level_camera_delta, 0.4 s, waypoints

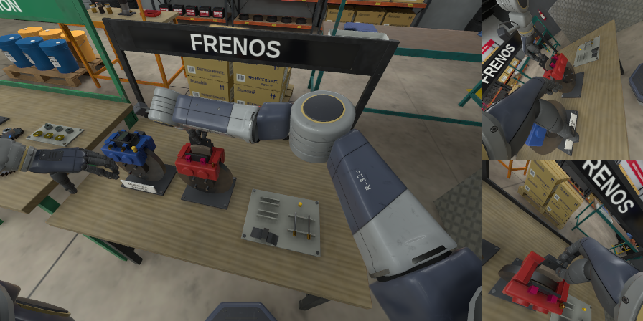R -134 448 486, 3 100 5, 24 -6 97, 0, tips 15 40 124, 23 55 126, 6 55 125, -10 43 56, -22 42 51. L -410 466 325, 13 99 11, -92 16 -35, 96, tips 15 12 123, 21 -106 124, 4 -106 125, -13 -107 122, -28 -104 102. Base. Head 0 49. Camera 742, 0 75 66, 100 0 0

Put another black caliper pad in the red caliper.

R502525501497500501500t502517494i498490496m500493497r500499501l500500500 L499500500 B500500500
